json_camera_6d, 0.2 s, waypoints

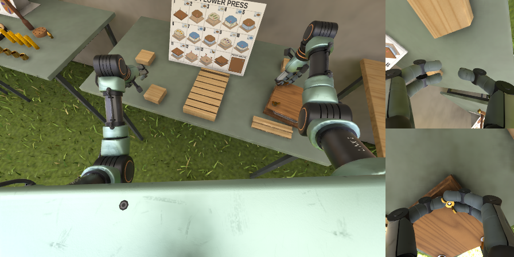R 423 -211 726, 0 45 89, 91 -36 18, 3, tips 0 -14 129, 12 -1 127, -12 13 131. L -250 -221 699, -1 -15 99, -80 59 8, 24, tips 0 22 129, 12 -20 131, -12 -20 130. Base. Camera 613, 0 -45 -90
{"right": {"position": [0.423, -0.211, 0.726], "rotation": [-0.404, -0.818, 0.409, 0.915, -0.362, 0.178], "gripper": 0.003, "thumb": [0.000, -0.014, 0.129], "index": [0.012, -0.001, 0.127], "middle": [-0.012, 0.013, 0.131]}, "left": {"position": [-0.250, -0.221, 0.699], "rotation": [0.599, 0.791, 0.128, -0.801, 0.593, 0.081], "gripper": 0.024, "thumb": [0.000, 0.022, 0.129], "index": [0.012, -0.020, 0.131], "middle": [-0.012, -0.020, 0.130]}, "base": [0.000, 0.000, 0.000]}

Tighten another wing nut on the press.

{"right": {"position": [0.423, -0.208, 0.727], "rotation": [-0.393, -0.821, 0.414, 0.920, -0.351, 0.176], "gripper": 0.006, "thumb": [0.000, -0.017, 0.129], "index": [0.012, 0.002, 0.127], "middle": [-0.012, 0.015, 0.131]}, "left": {"position": [-0.250, -0.221, 0.699], "rotation": [0.598, 0.791, 0.129, -0.801, 0.593, 0.080], "gripper": 0.025, "thumb": [0.000, 0.021, 0.129], "index": [0.012, -0.020, 0.131], "middle": [-0.012, -0.020, 0.131]}, "base": [0.000, 0.000, 0.000]}
